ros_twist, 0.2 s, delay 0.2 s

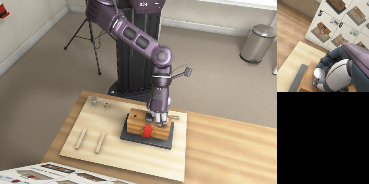R 675 -91 107, 13 20 -97, 83 -55 0, 18, tips 13 24 104, 20 55 106, 5 55 106, -8 33 52, -17 33 48. Camera 1034 -285 649, -66 18 -73, 23 97 4

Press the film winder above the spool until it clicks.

twist: {linear: {x: 0.001, y: -0.001, z: 0.003}, angular: {x: 0.00, y: 0.00, z: 0.00}}
gripper: {position: 0.003}
thumb: {thumb_x: 0.000, thumb_y: 0.000, thumb_z: 0.000}
index: {index_x: 0.000, index_y: 0.000, index_z: 0.000}
middle: {middle_x: 0.000, middle_y: 0.000, middle_z: 0.000}
ring: {ring_x: 0.000, ring_y: -0.001, ring_z: -0.008}
little: {little_x: -0.004, little_y: 0.005, little_z: -0.012}
